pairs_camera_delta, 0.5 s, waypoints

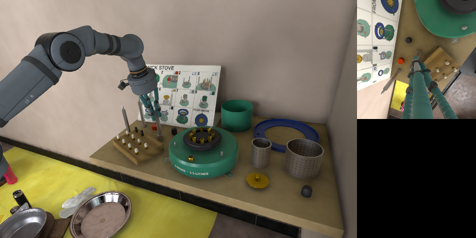R -98 -17 904, 21 74 64, 56 44 -70, 19. Base. Camera 523, -11 -88 -46

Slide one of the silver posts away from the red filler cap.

position x=+1 y=+7 z=+4 rotation rx=+0.0 ry=-0.1 rz=+0.2 grip=-8
